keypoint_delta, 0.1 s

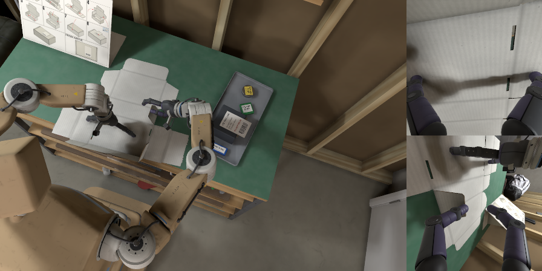R -110 1135 552, -78 57 27, -54 -82 18, 35, tips 0 -19 143, 0 33 146. L -274 1233 498, 1 100 0, -95 1 32, 126, tips 0 102 126, 0 -101 129. Base. Camera 1230, 9 93 36, 100 -9 0

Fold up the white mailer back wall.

R474513508521525491492490503t500476504i500500500 L503507498496498501495502498t500496503i500502502 B500500500
